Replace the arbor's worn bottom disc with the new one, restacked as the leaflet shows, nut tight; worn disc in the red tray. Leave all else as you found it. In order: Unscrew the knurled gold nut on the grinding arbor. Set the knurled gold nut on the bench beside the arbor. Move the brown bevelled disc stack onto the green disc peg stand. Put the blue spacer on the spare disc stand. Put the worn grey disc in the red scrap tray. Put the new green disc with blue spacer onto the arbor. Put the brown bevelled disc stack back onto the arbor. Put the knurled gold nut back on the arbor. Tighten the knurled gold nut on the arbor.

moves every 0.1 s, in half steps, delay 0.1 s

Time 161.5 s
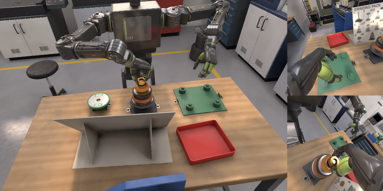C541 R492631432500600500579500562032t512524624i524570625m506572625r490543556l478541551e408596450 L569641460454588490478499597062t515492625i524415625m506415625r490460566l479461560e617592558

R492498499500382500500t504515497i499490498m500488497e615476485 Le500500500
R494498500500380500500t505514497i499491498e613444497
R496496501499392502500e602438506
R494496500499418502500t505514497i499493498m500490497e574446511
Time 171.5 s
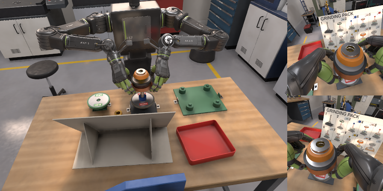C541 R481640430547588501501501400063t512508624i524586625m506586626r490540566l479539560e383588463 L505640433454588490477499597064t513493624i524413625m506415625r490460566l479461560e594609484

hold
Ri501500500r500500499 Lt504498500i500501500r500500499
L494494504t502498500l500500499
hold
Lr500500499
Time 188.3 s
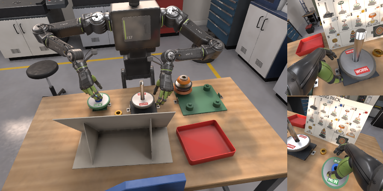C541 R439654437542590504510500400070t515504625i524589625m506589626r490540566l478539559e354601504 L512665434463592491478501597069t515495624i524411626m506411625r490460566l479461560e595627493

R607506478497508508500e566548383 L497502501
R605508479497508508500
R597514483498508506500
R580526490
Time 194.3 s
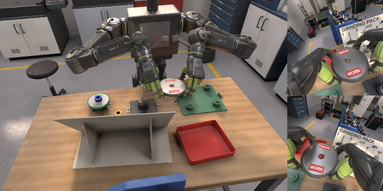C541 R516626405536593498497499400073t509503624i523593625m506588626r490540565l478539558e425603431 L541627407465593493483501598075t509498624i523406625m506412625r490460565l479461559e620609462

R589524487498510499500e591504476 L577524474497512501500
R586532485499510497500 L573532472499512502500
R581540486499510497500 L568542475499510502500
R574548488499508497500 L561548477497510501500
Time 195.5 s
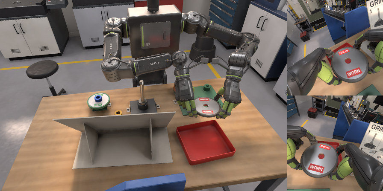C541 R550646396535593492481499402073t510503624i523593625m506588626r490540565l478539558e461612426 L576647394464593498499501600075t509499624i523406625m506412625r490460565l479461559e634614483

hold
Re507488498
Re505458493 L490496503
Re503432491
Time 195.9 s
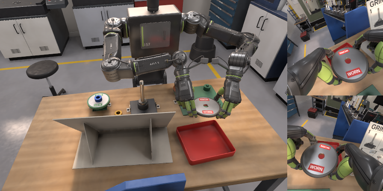C541 R550646396535593492481499402073t510503624i523593625m506588626r490540565l478539558e461611426 L576647394465593498499501600075t509499623i523406625m506412625r490460565l479461559e634614483

Re505422493
Re511420498
Re514416503
R502496505500500500500e521398507
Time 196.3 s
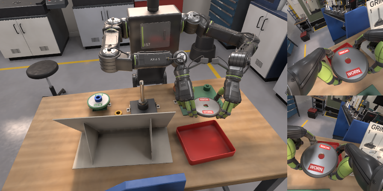C541 R550646396535593492481498402073t510503624i523593625m506588626r490540565l478539558e461598425 L576647394465593498499501600075t509499623i523406625m506412625r490460565l479461559e634614483

Re525406513
Re530424517
R503494503e531426521
Re524450517
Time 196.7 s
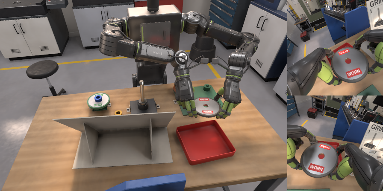C541 R550646396535593491481498402073t510503624i523593625m506588626r490540565l478539558e465579427 L576647394465593498499501600075t509499623i523406625m506412625r490460565l479461559e634614483

hold
hold
hold
R502504488 L489504488
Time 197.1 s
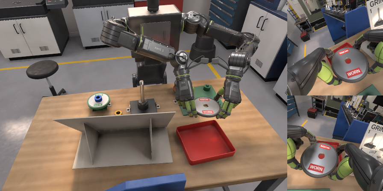C541 R550646396535593492481498402073t510503624i523593625m506588626r490540565l478539558e467572429 L576647394465593498499501600075t509499623i523406625m506412625r490460565l479461559e634614483

R504514472501498498500 L490516473
R502526456e508526494 L489526458499498502500
R504532446e511534493 L491532448
R505534443499496497500e502556488 L490536444500498500500
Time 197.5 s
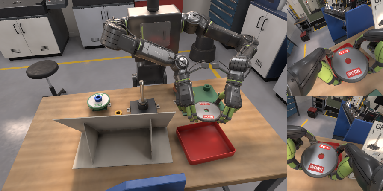C541 R550650391535593492481499402073t510503624i523593625m506588626r490540565l478539558e468576428 L576650389464593498498501600075t509499623i523406625m506412625r490460565l479461559e631616479

R503536442e502564488 L490538444
R501540448499496497500e511554493 L488538449498498499500
R503542461 L488540460497496501500
R506542477 L491544478
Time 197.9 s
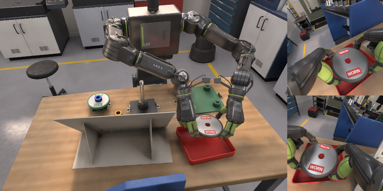C541 R550659378535593493484499401073t510503624i523593625m506588626r490540565l478539558e468586426 L576660376465593498497501600075t509499624i523406625m506412625r490460565l479461559e625620471

R506542489 L491544489
R505540498 L491540497
R504536501 L487534500
R503526503e506534502 L489526500
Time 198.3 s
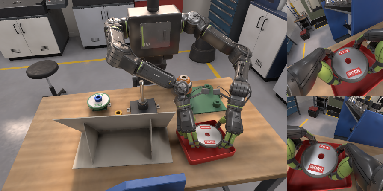C541 R550669374535593493484499401073t510503624i523593625m506588626r490540565l478539558e470594426 L576670373464593498496501600075t509499624i523406625m506412625r490460565l479461559e621625469

R504518506l501500500e504534501 L489518502r500500499
R505508504t505500501m500501500e506522502 L489508502t506498501m500499500
Ri501499500m500502500r500500501l500500501e506512502 Lt506499501m500497500r500500501
Rt505499501m500503500l500500501 Ll500500501
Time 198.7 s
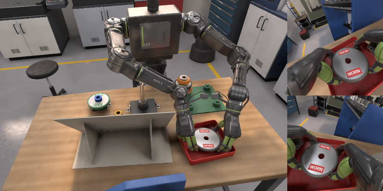C541 R550674373535593493484499401073t510503624i523593625m506588626r490540565l479539558e470600426 L576675373464593497496501600075t509499624i523406625m506412625r490460564l479461559e620627470

Rt506498500i501501500m500505499r500500501 Lt506501501i501501501m500495500
Rt507497500 Lt508501501r500500501
Rt509496501i501503501m500504500 Lt509502501i501499501m500496500
Rt508497501 L491496501t509501501
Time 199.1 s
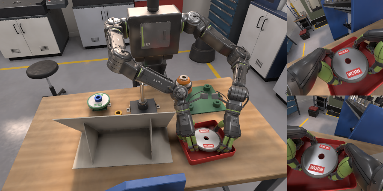C541 R551674373536593493484498401080t511499624i523595625m506593625r490540566l479539559e470600426 L576675373464593497496501600081t510501624i523405625m506407625r490460566l478461559e620627470

R502496505t507499501
Rt504502501i501499500m500499500 Lt507499501
Rt501502500m500499500 Lt503499500i501500500
Rt500501500i500499500 Lt501499500i501500500
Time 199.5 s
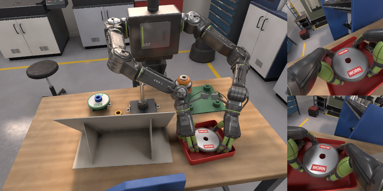C541 R551674374536593493484498401087t514495624i523599625m506595625r490540566l479539559e470600426 L575675372464593497496501600085t514504624i523404626m506405625r490460566l478461559e620627469

R501496503t500498500i500501500m500502500 L493494502500500500500t500501500i500498500m500498500
Rm500503500 L493494502t500502500
Lm500498500
R499498504500500500500i500499500
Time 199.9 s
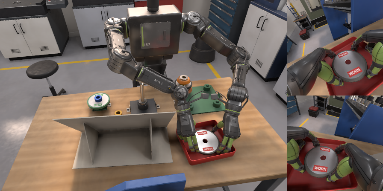C541 R551674374536593493484499401091t513493624i523600625m506597625r490540566l479539559e470600426 L575675372464593497496501600089t513506624i523401626m506403625r490460566l478461560e620627469

Ri500499500 Li500501500m500498500
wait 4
Rt501500500 L497498503
R493498502i500499501
L497498503
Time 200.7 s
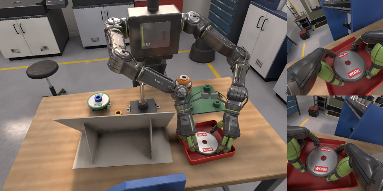C541 R551674374536593493484499401090t514493624i523600625m506597625r490540566l479539559e471601426 L575675372464593497496501600090t513506624i523402626m506401625r490460566l478461560e620627469

hold
Lt501499500
hold
R497496503 L497494501
R497480503 L497478501
R497460503 L497460501t501500501
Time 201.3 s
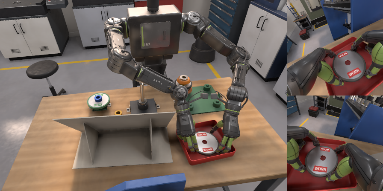C541 R551674374536593493484498401090t514493624i523599626m506597625r490540566l479539559e470600426 L575675373464593497496501600089t513506624i523402626m506401625r490460566l478461559e620627469

R497444503m500502500 L499444502
R495436502t500501500e492462499 L501436504t501500500i500499500e501490496
R493436508i500500499e490458499 L499434510e511472498
R492436516500498500500t501505500i501497499m500495500e487460500 L495436520t501497500i501504500m500504500e518464502
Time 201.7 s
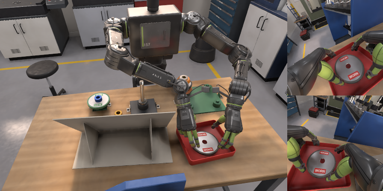C541 R550664374536593493484499401090t514494624i523599626m506599625r490540566l479539559e468594426 L575665373464593497496501600089t514506625i523402626m506401625r490460566l478461560e621624469

R491434533500496500500t501506500i501491500m500495500e478458501 L496432535500496500500t501490500i500510500m500505500
R487426549500494500500i500495500m500495500e472450503 L492428552500494500500t500495500i500504500
R483424560500494500500t500505500i500495500m500495500e466448505 L490424566500494500500t500497500i500504500m500505500
R482426564502494501500t500501500i499500500m500499500e468450508 L488426572500494500500t500498500i500502500m500505500
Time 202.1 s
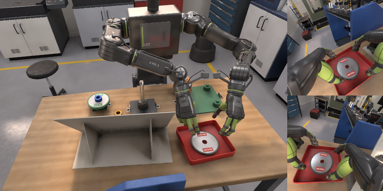C541 R549650380536593493487498401078t515500624i524592626m506594625r490540566l479539559e462584426 L574650379464593496493502600076t515498625i523409626m506405625r490460566l478461560e627617472

R474430563502492501500t500502500i500499500m500499500e461452510 L481428572502494501500t500499500i500499500m501500500
R464434562500492500500t500503500i500499500m500498500e451454513 L471432570502494501500t500499500i500499500m500499500r500500499l501500499
R443444554501492498500t500502500m500499500e433462515 L455444563501494503500i500500499m500501500r499500500l501500500
R424456548501492496500t500502500m500499500r500500499l500500499e413474519 L441458554501494503500i500501500r500500499
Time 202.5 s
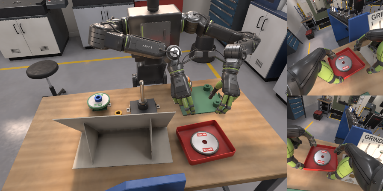C541 R544635394536593495491498400074t515502624i523591625m506592625r490540566l479539559e453573428 L571635394464593494488502599075t515497625i524408626m506408625r490460566l479461559e632611479

R409468536502492494500m500499500r500500501l500500501e399486522 L430470543501494504500l500500499
R402480527502494494500e391498528 L424480537500496506500t500498500i500501500m500501500r500500501l500500501
R399488522502494494500r500500501e390506536 L423484533500496506500t500500499i500502500r500499500l500499500
R399490522502494494500m500499500e389512546 L423488533501496504500t500501500
